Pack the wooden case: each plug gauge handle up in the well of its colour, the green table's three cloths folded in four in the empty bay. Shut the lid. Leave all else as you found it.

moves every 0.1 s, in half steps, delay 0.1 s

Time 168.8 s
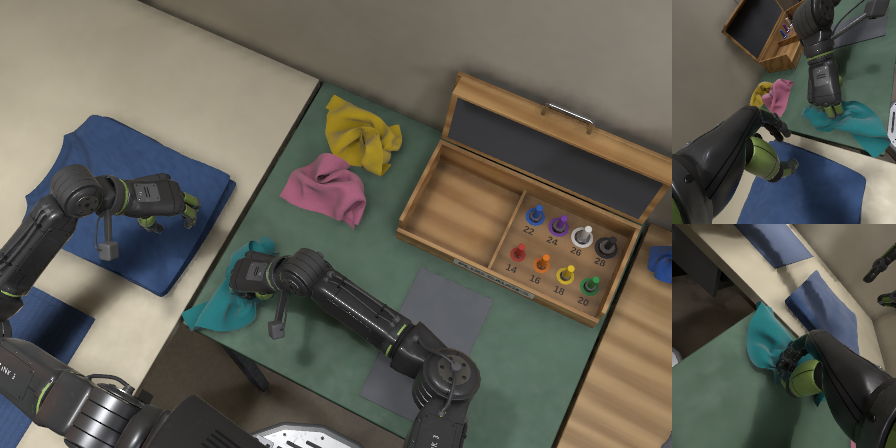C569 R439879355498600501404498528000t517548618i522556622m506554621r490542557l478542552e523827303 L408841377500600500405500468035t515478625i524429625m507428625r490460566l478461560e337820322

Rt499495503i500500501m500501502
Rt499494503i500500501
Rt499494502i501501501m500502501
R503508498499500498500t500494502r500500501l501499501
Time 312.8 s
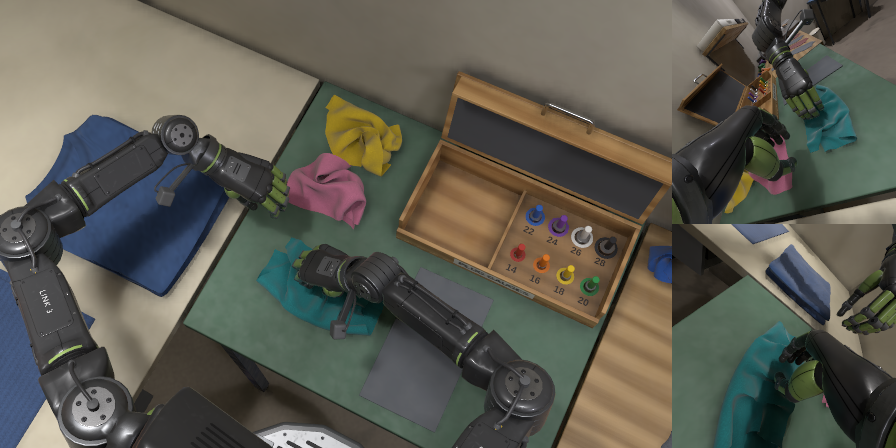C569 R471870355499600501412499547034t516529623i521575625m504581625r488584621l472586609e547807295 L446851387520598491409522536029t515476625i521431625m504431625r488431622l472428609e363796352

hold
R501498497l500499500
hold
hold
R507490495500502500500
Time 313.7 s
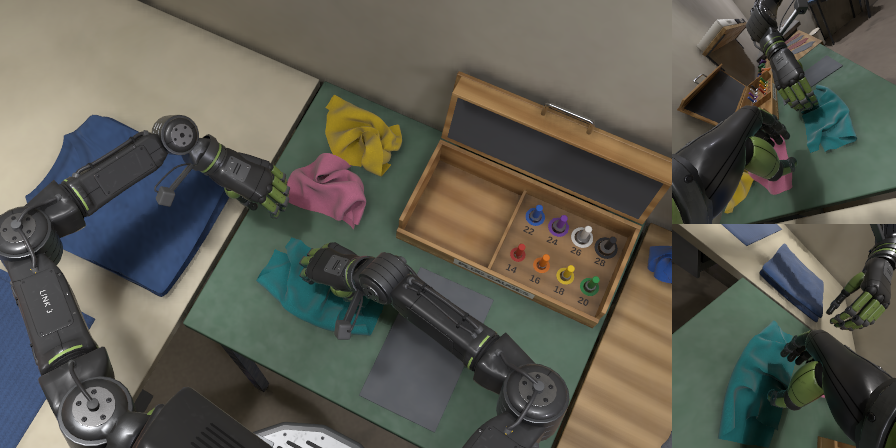C569 R475864354500600501414499552057t515511625i521583626m504583625r488584621l472585609e551803293 L446851387520598491409522536029t515476625i521431625m504431625r488431622l472428609e363796352

R545464484499516498500
R549472483497516499500
R554480483500518500500
R555486482500520500500e534484462
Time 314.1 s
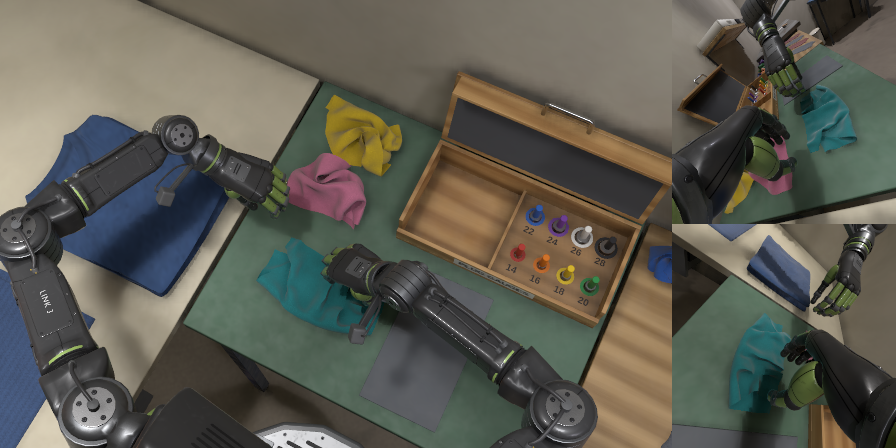C569 R485858351500600500422500562057t515511625i521583626m504583625r488584621l472585609e558798286 L446851387520598491409522536029t515476625i521431625m504431625r488431622l472428609e363796352

R555486482500520500500
R556486483500518500500
R558488482500518500500
R549490483500516500500
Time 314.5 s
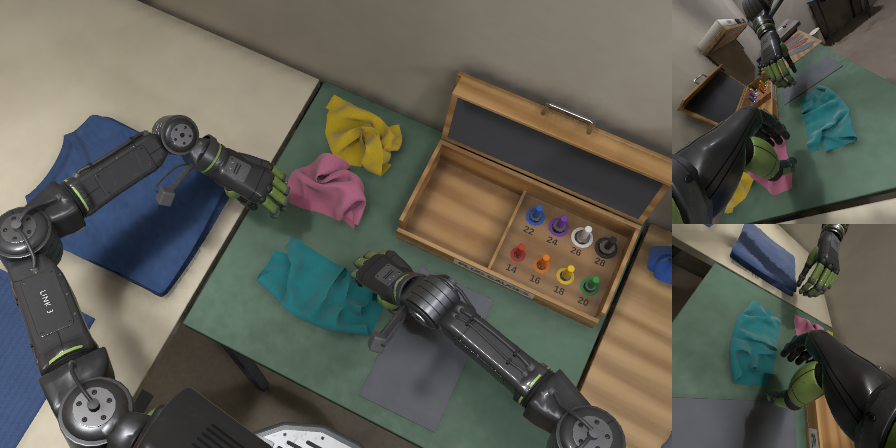C569 R498855348500600500432500573057t515511625i521583626m504583625r488584621l472585609e566795277 L446851387520598491409522536029t515476625i521431625m504431625r488431622l472428609e363796352

R535492488500512500500
R520494494500508500500
R507496495
hold
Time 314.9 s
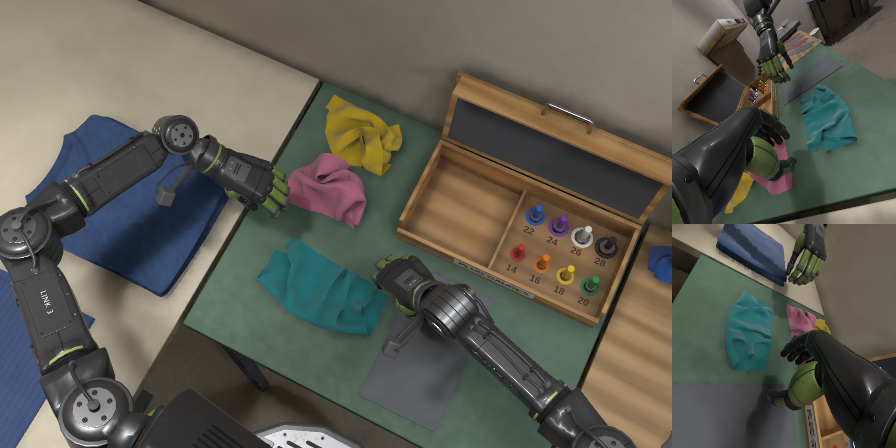C569 R504854346500600500438500578057t515511625i521583626m504583625r488584621l472585609e570794271 L447851387520598491409522536029t515476625i521431625m504431625r488431622l472428609e363796352

R501498497
Rt500502500i500498500m500498500r500498500l500497500 Lt500502500i500498500m500497500r500498500l500498500
R498500497501500502500t500506500i500493500m500493500r500493500l500495500 L503498493499498498500t500503500i500497500m500496500r500496500l500496500
R493502497505498504500t501511499i500495500m500497500r500494500l500495500 L503502491499496496500l500497500
R486506497508498509500t500504500i500495500m500495500r500495500l500495500 L504508485500494493500i500498500
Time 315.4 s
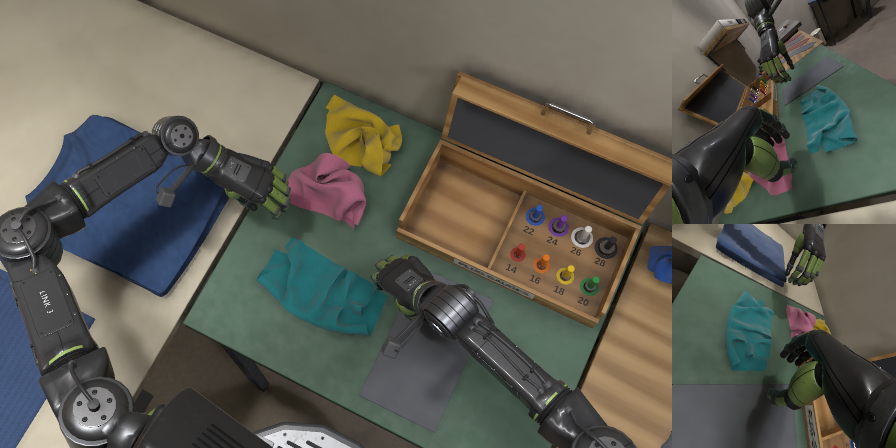C569 R504854346499600501438499578050t515514625i521579626m504579625r488580621l472581609e570794270 L447851387521597491409523535034t515478625i521429625m504428625r487428622l472426609e362796352

R483508497512498511500t500504500i500494500m500495500r500495500l500495500 L507512478499494491500
R479510497515496511500t500502500r500495500l500496500 L509514474497490488500
R476514497517496515500t500505500m500499500 L511516470497488485500
R474516498519496516500t501518496i500491498m500496499 L510520469499488484500
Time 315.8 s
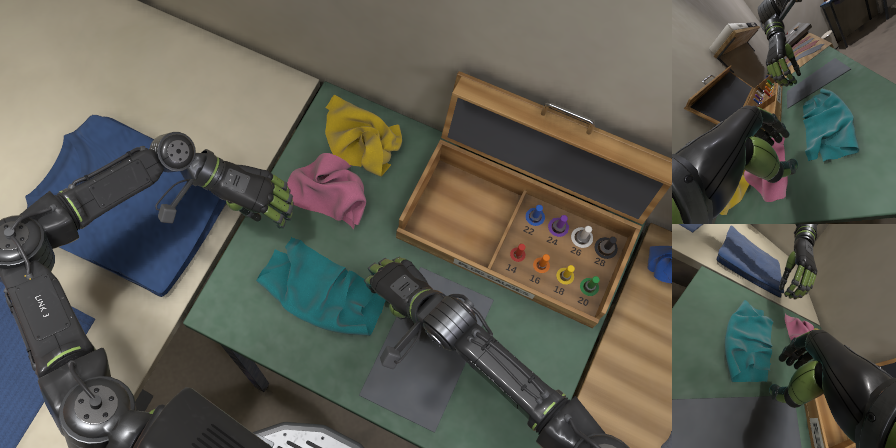C569 R499856346491599511436486576039t515520624i521573626m504574625r488574621l472576609e570799268 L449855382529595491409531528036t515479625i521427625m504427625r487427622l472425609e359798349

R473516499519496516500t500502500i500498500m500499500 L512520468497488485500
R473514499519494516500t500497500i500502500 L512520468497488485500
R474516498519496516500 L511520470497488485500
R474518498519496516500 L511520470497490485500
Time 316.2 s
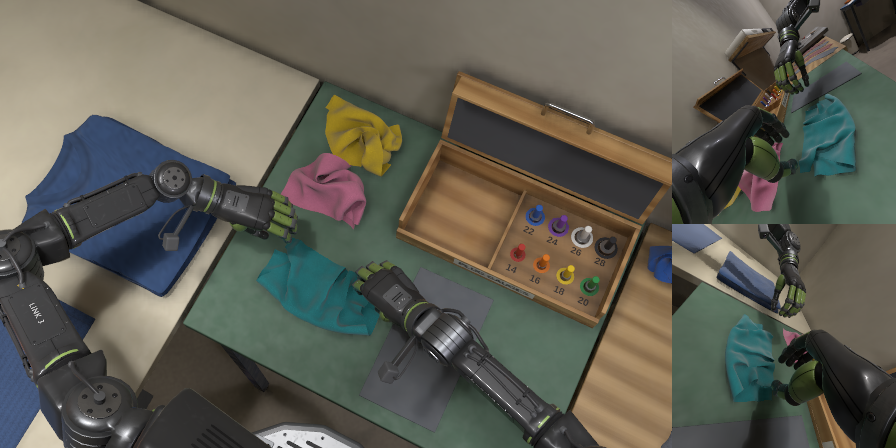C569 R493860347478595524437468570033t515524624i521571625m504573625r488573621l472576609e570806265 L452859376541591492411542519036t515479625i521427625m504427625r487427622l472425609e354802345

R472520498516496516500 L513522469498492487500
R473522496515498514500 L511524470499492488500e492534481
R476526497515498511500 L511526473498492489500e493538478
R478528496512498511500 L509528474499494491500e498540479
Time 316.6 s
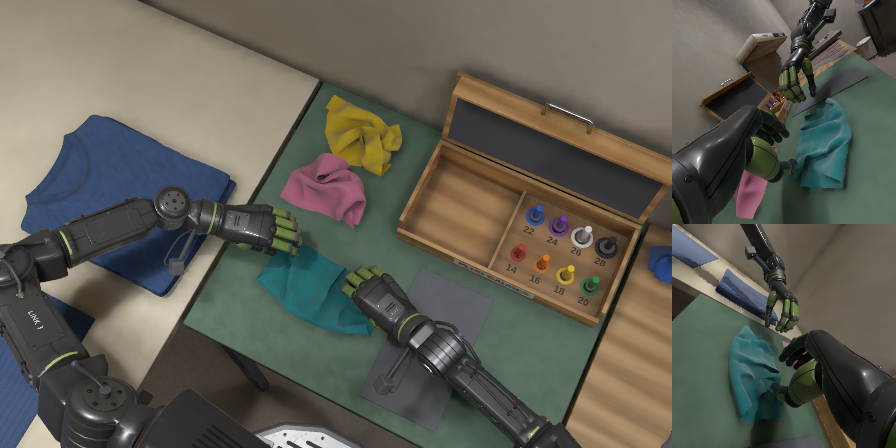C569 R487864347469589533439455565036t515522624i521573625m504573625r488573621l472576609e568815262 L454864371549587493414550513036t515479625i521427625m504427625r487427622l472425609e352807341

R482530495508500509500 L509528477500496493500e499536481
R489530495506500505500 L506530484e504536485
R495528496 L503528491499498498500e505534487
R499522498 L501522494e507528488
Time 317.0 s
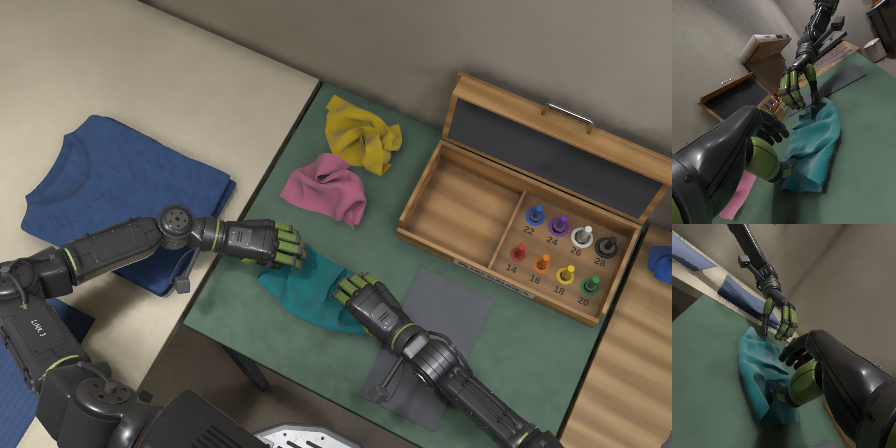C569 R483871347463584539442446561036t515522624i521573625m504573625r488573621l472576609e565821261 L456871366554584494417554510036t515479625i521427625m504427625r487427622l472425609e351815337

R499516498 L501516497e507520493
R501506497 L499508498
R501502497 L501502497
hold
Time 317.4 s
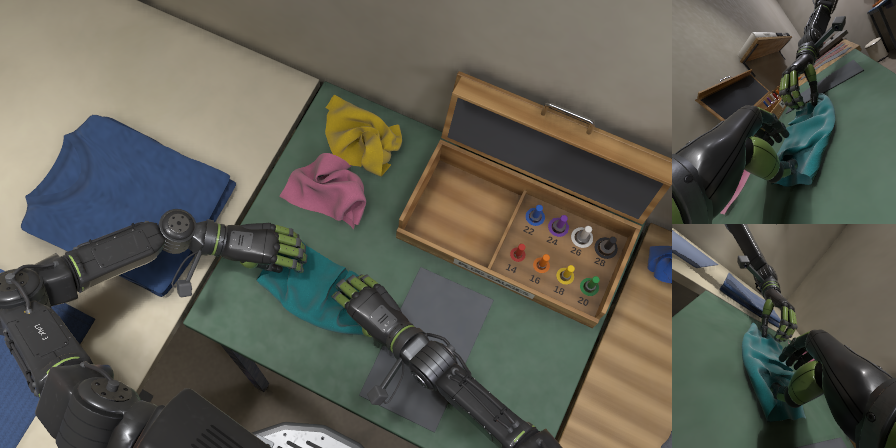C569 R483874347463584539442446561036t515522624i521573625m504573625r488573621l472576609e564822262 L456874366554584494417555509036t515478624i521427625m504427625r487427622l472425609e352819335

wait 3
L502500496
R499500498
hold
R499500498 L502500499
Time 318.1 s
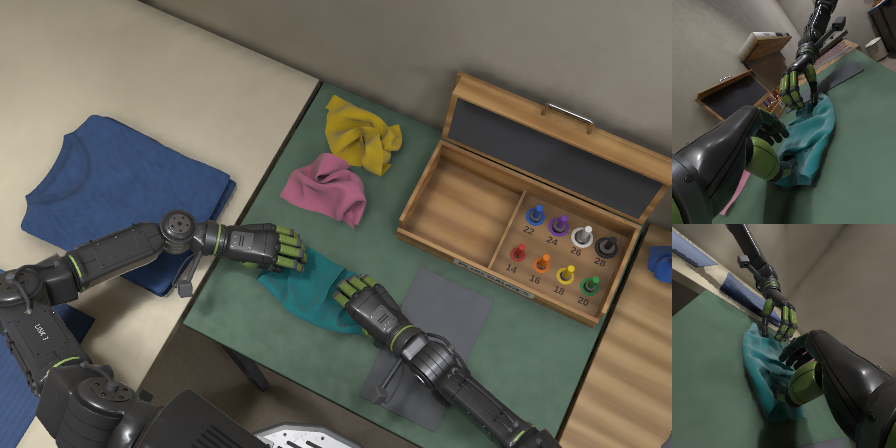C569 R483875348463584539442446561036t515522624i521573625m504573625r488573621l472576609e564822262 L456874366554584494417555509036t515478624i521427625m504427625r487427622l472425609e352819335

R500500500
R501500497 L501500497t501501500
R501500497 L498500494t500502500
R499500496 L497500492
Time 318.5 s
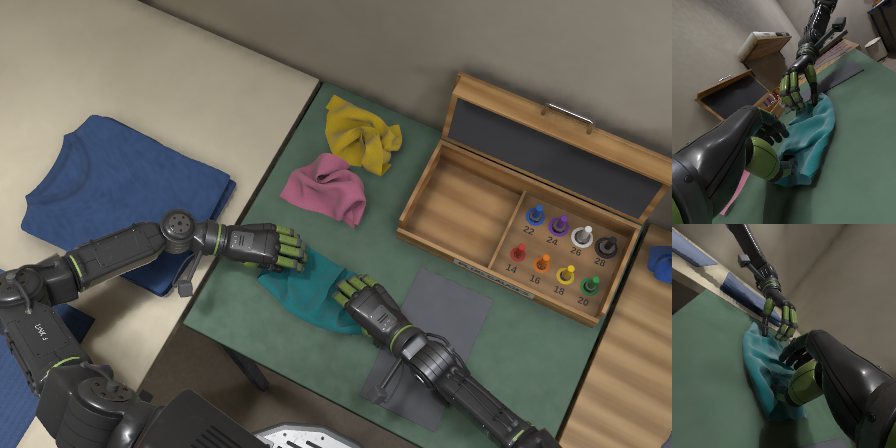C569 R483875348463584539442446561036t515522624i521573625m504573625r488573621l472576609e564822262 L456874366554584494417554509035t515478624i521427625m504427625r487427622l472425609e353820335

R500500493 L494500492
R502502492t500499501 L493500490t501503500
R502502492 L493502490
R503502491t500497501 L493502490t501504501
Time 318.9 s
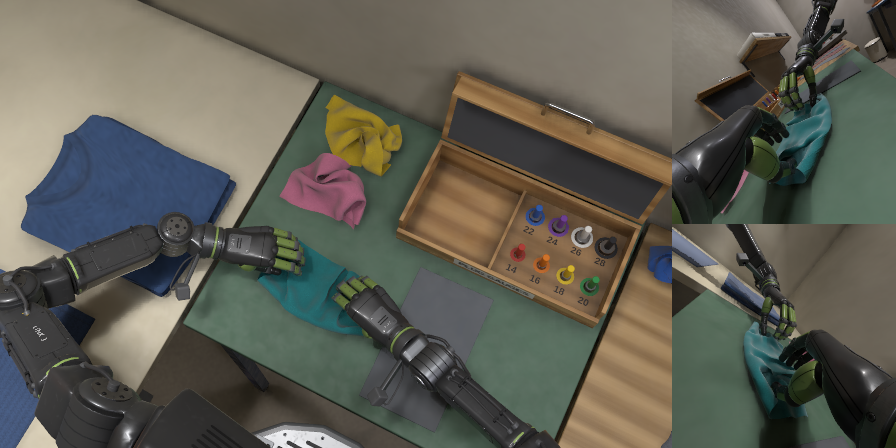C569 R483875347463584539442446561034t515524624i521573625m504573625r488573621l472576609e564823262 L455875364554584494417554509034t514477624i521427625m504427625r487427622l472425609e351819334

R502502489501502502500 L492502488t501505501
R502502489t500495501 L492502488t501506501
R503504491500500500500t501494501 L491502487t502507501
R502504492t501493501 L489504488t502508501
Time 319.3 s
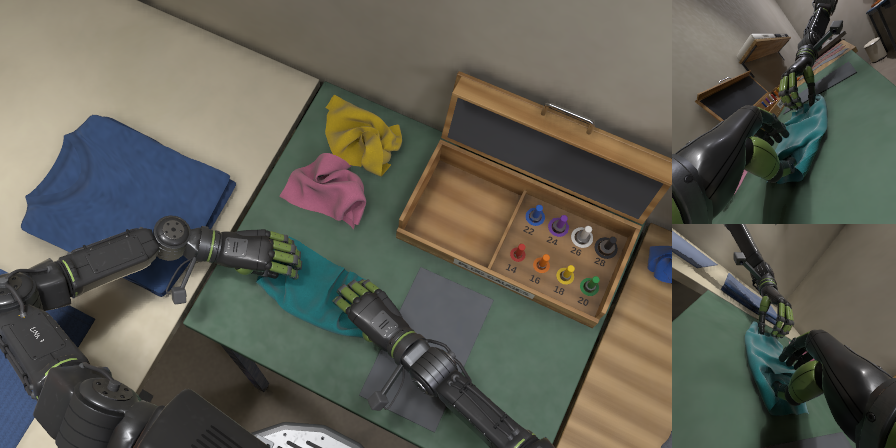C569 R483875345462584540443445561033t514525624i521573625m504573625r488573621l472576609e564824259 L453875363554584494417555509033t514476624i521427625m504427625r487427622l472425609e350819333

R503504491t501492501 L490504490
R502504489t501491501 L492504488501500502500t502509501
R502504489t501490501 L491506487t502510502
R502506489t502489501 L489506488t502511502
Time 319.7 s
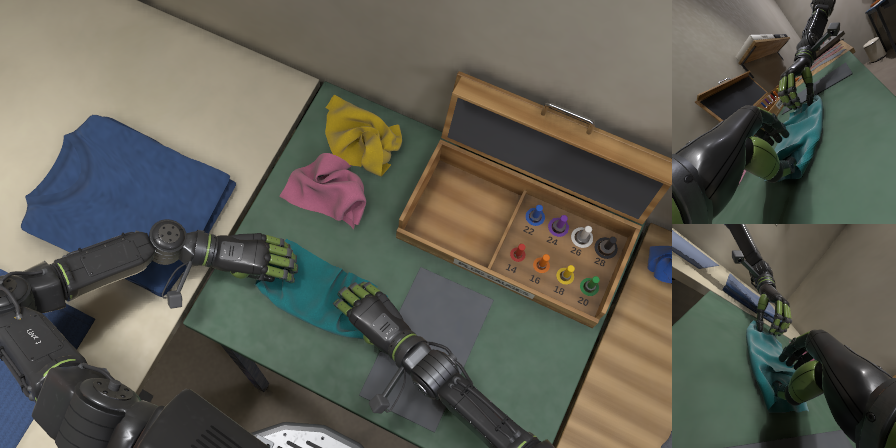C569 R484876344462584540443445561033t514525624i521573625m504573625r488573621l472576609e564824259 L452875361554584494417554510033t514475624i521427625m504427625r487427622l472425609e348818332

R502506489t502489501 L489506488
R504506488t502488501 L489506488t503513501
R504506488t502487501 L489506488t503514501
R502508489 L489508488t503515501
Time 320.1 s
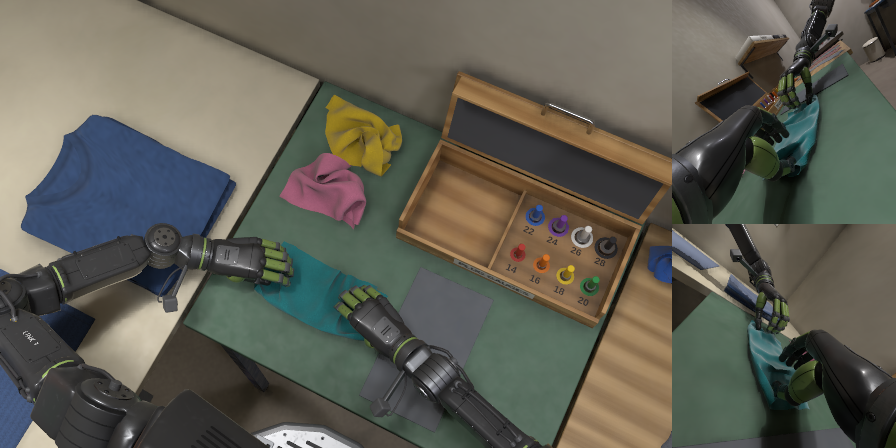C569 R484876343462584540442445561033t515525624i521573625m504573625r488573621l472576609e565824257 L450875359554584494417554510032t514475624i521427625m504427625r487427622l472425609e346817331

R503508491500500500500t502486501 L490506490t503515501
R503508491t502485501 L492508491t504516501
L494508492500500500500t504516501
R502508492t502484501 L495508493t504517502
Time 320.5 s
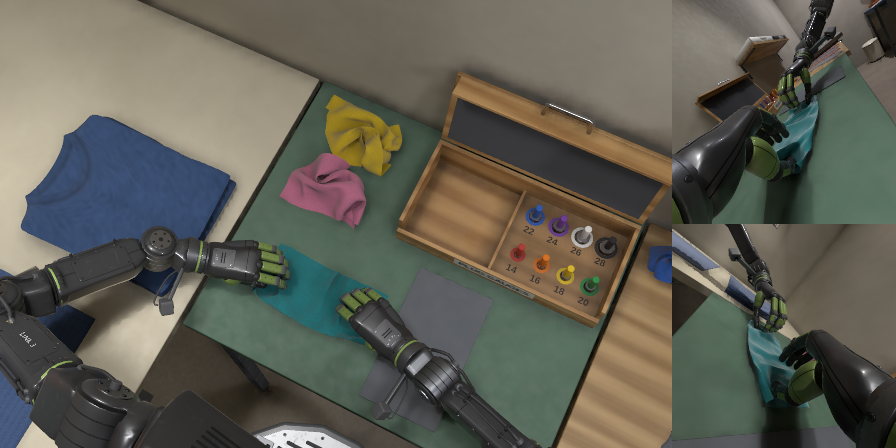C569 R484876342462583540443445560034t515524624i521573625m504573625r488573621l472576609e565824256 L448875358554584495417554509033t514476624i521427625m504427625r487427622l472425609e345816330

Lt504517502
Rt502484501 L497508495t504518502
Rt502484501
Lt504519501
R501502494t502483501 L497502495
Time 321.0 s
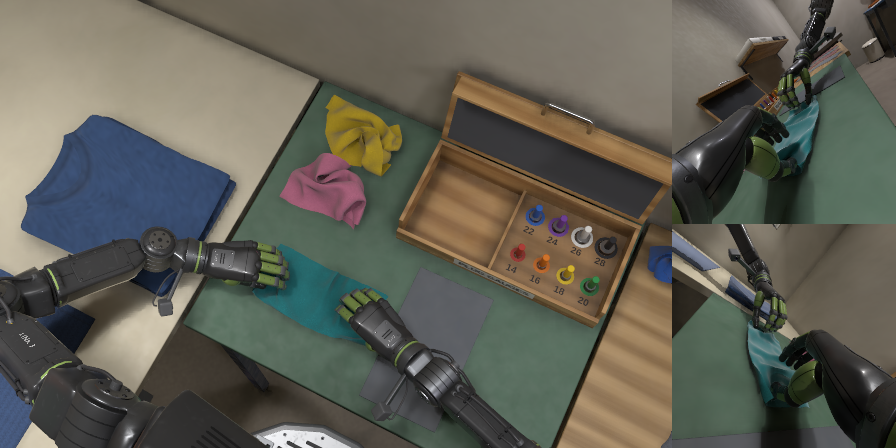C569 R484875342462583540443444560035t515523624i521573625m504573625r488573621l472576609e565824256 L448875358554584495417555510034t515477624i521427625m504427625r487427622l472425609e345816329

R501492494 L497494495t504519501
R502480496496502498500 L497480499498500501500t503518500e496496498
R506466498t500489501 L499466506499500503500t502514500e497490502
R513460505498500497500t499498501 L499462516499500503500t500506500
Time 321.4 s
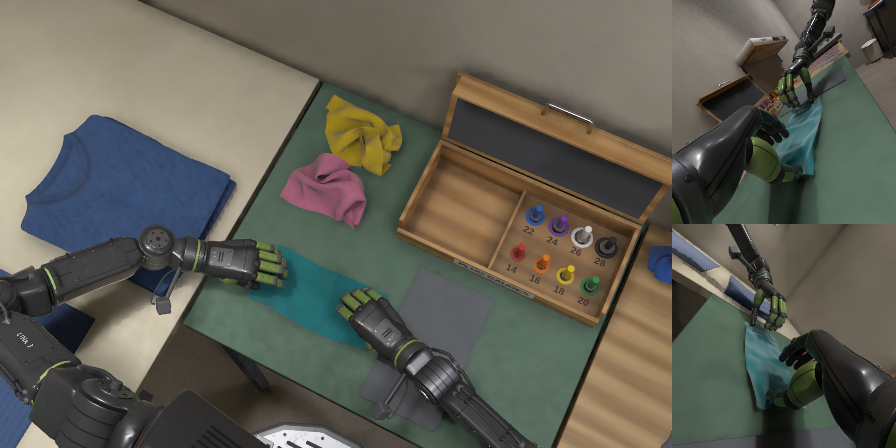C569 R485873341463584539442446562049t517509625i521573625m504573625r488573621l472576609e566824255 L447872358553584494416554509050t518492625i521427625m504427625r487427622l472425609e344815329

R521462513497500495500t498511500 L499464527499500506500t497489500
R527470518495500496500t498514499 L499470534500500507500t497485499
R531474520495500496500 L499474537500500507500t497486499
R532476522494500495500t500506499 L499476537500500507500
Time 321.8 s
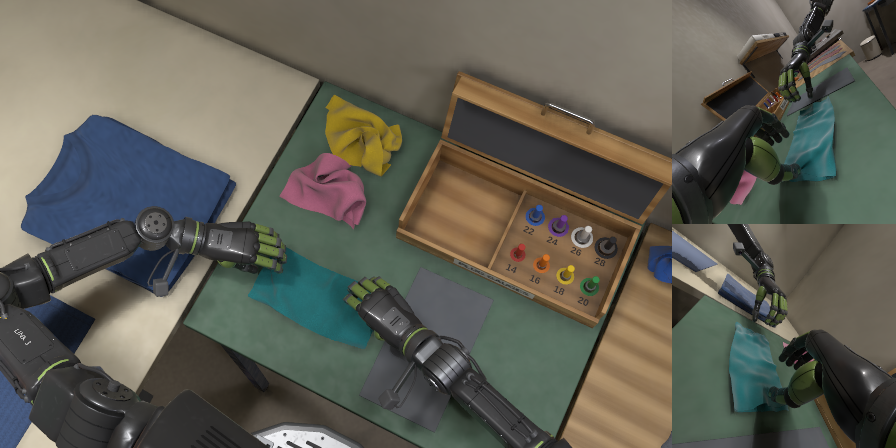C569 R490865344466587536441450563040t515517625i521573625m504573625r488573621l472576609e569816257 L447865364550587494414550510041t516484625i521427625m504427625r487427622l472425609e344811332

R532476522494500495500 L498476536500500507500
R529474521494500495500 L498476536503500508500
R532476522494500495500 L498476536503500508500t500499500
R528478517495500493500 L499478530502500506500
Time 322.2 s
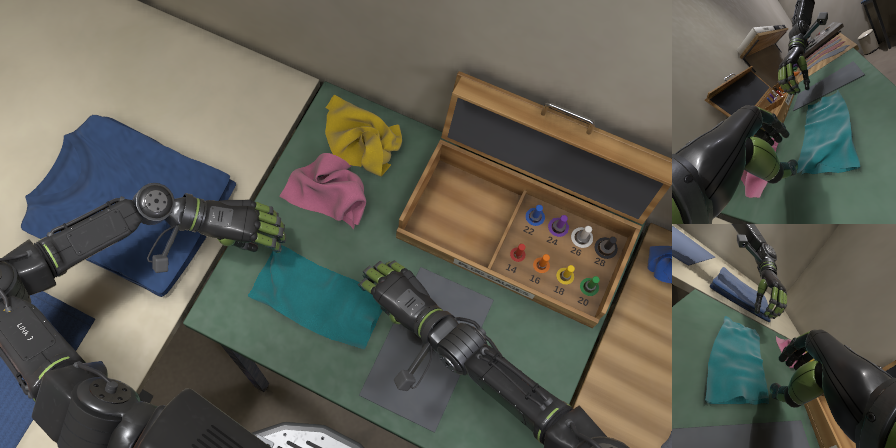C569 R496861349469589532439455566037t515521624i521573625m504573625r488573621l472576609e571797267 L446861373544589495411545510037t515480624i521427625m504427625r487427622l472425609e347810335

R523482513497500495500 L499484523501500504500
R512492504 L499490513
L501494502
hold
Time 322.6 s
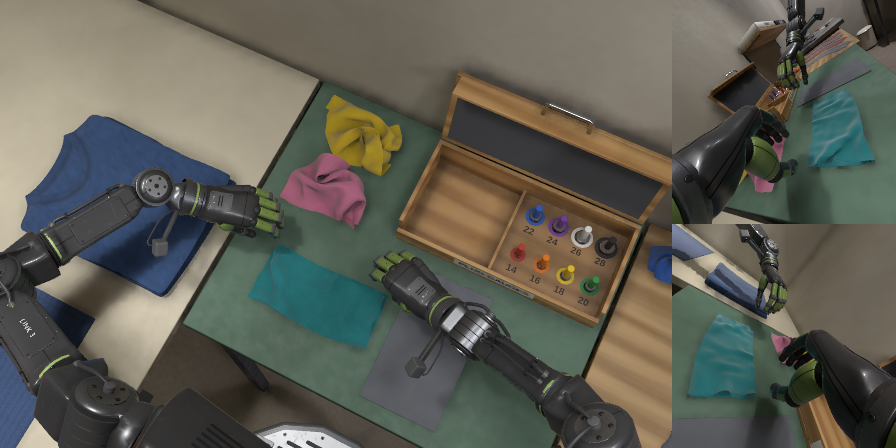C569 R501858352471591530438458566037t515521624i521573625m504573625r488573621l472576609e568779275 L446858378542591495410542510037t515479624i521427625m504427625r487427622l472425609e349809338

hold
R490498500498498497500t500501500i500498500m500498500r500498500l500497500 L497496502501498502500
R479498502497496495500t500503500m500499500 L495494506499498503500
R466500504494494492500t501511498i500494499m500497499 L491492511499496503500
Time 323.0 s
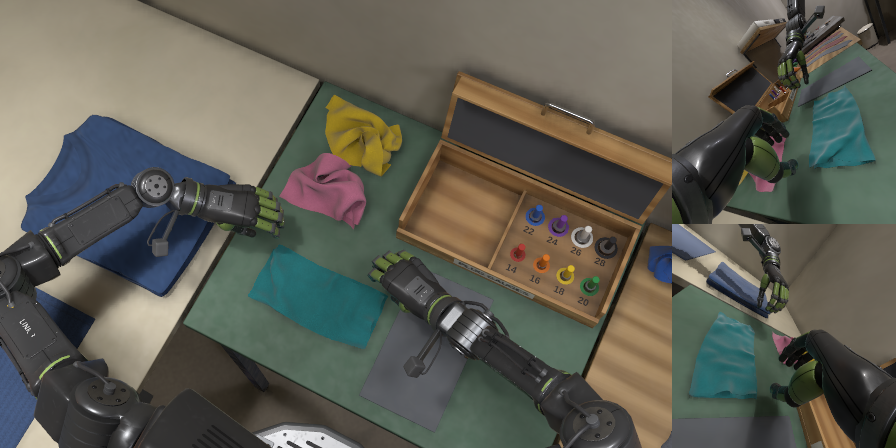C569 R500858352472592529437460566036t515521624i521572625m504572625r488572621l472574609e567779276 L446858378541591495410542510037t515479624i521427625m504427625r487427622l472425609e349809338

R456502503493492490500t500503500i500498500m500499500 L489490515499496503500
R446500506492488488500t501509498i500495499m500497499 L485488520501494504500
R440500507489488488500t499495501i500502501m500500501 L484486523501494504500
R436500510489488488500 L481486525501494504500
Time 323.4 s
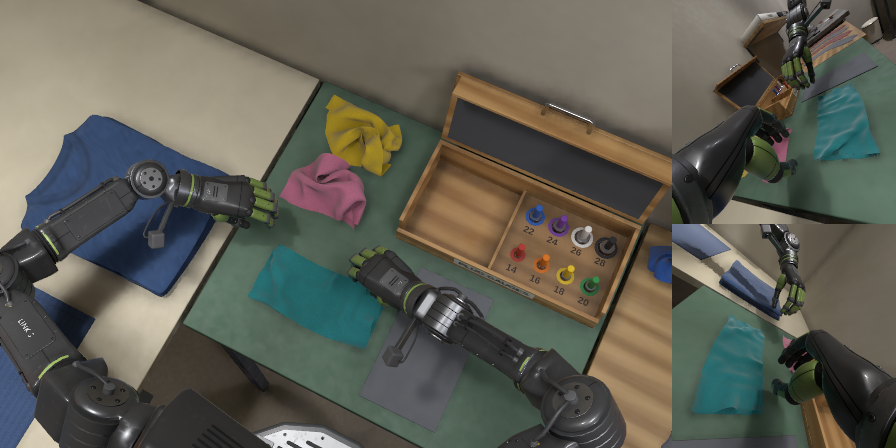C569 R491859354476594523430467564027t516528623i521568625m504570625r488571621l472573609e562776284 L443856382539592496408540507037t515479624i521427625m504427625r487427622l472425609e348808338

R438502509489488488500 L481486522501492504500
R440500507491488487500e398442563 L483486521501492504500
R440500507491488487500e395452552 L484486523501494504500
R440504507491488487500e392462545 L484486523502494506500
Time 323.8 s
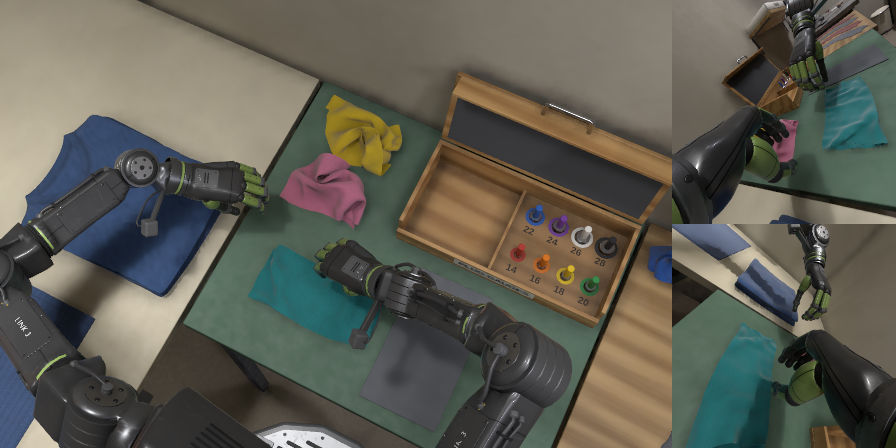C569 R478860356484598513422479559032t515524624i521570626m504571626r488571621l472573609e543764298 L439854388537593498407537502037t515479624i521427625m504427625r487427622l472425609e348806338

R441510509492490488500e393478539 L484486523502494506500
R441514509494490492500e405494531 L483486524501492504500
R442514511494490492500e416506526 L484486523501492504500e502488506
R443516512496492491500e427514521 L487484523501492504500
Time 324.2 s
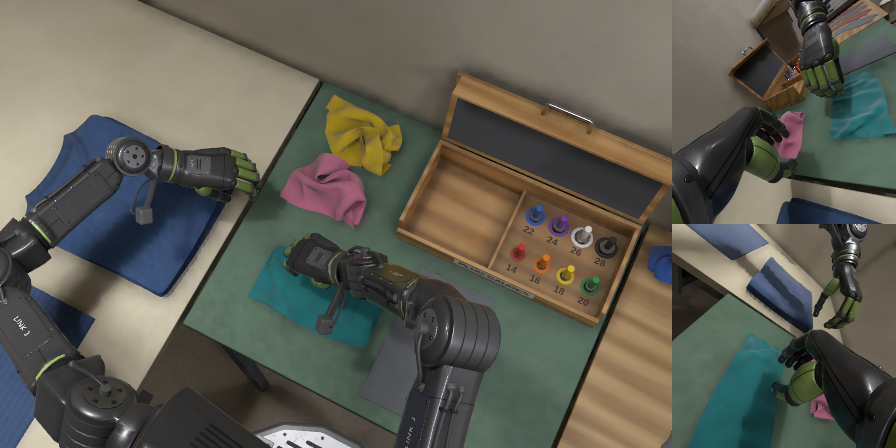C569 R463863359492600505415491552032t515523624i521570626m504571626r488571621l472573609e521759307 L435852395533595501406533497037t515479624i521427625m504427625r487427622l472425609e348804339

R443518512497494492500e435522518 L490482524501492504500
R445520511497494495500e441530516 L494482523500492507500
R449522511497494495500e450534512 L495480525500492507500
R465530505498494497500e469542511 L497480521501492504500
